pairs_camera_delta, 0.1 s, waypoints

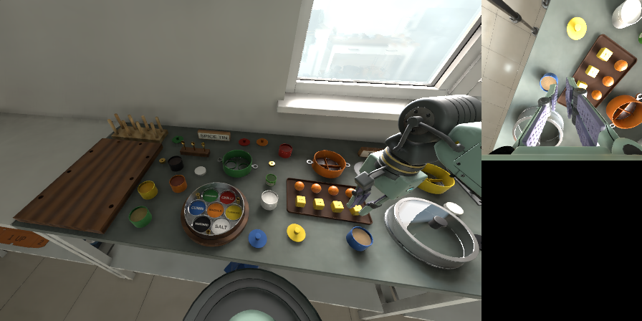R 302 112 446, 0 72 70, -34 -66 67, 15. Base. Camera 550, 0 -71 -70

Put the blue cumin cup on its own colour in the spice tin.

position x=+24 y=+27 z=+24 rotation rx=+0.2 ry=+9.9 rz=+9.4 | base forward=+0 left=+0 turn_left=+0.0
